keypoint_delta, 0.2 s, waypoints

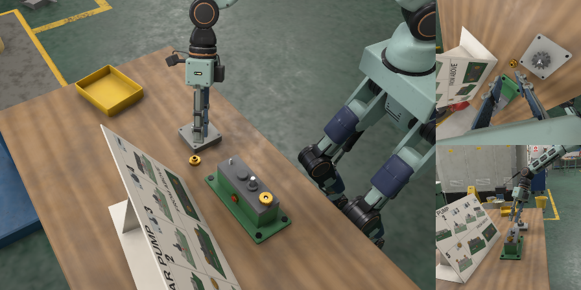R -51 744 709, -5 88 -47, 16 47 87, 37. Camera 840, -1 75 67, 100 1 0

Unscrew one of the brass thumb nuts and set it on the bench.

R495507508473489491522494478
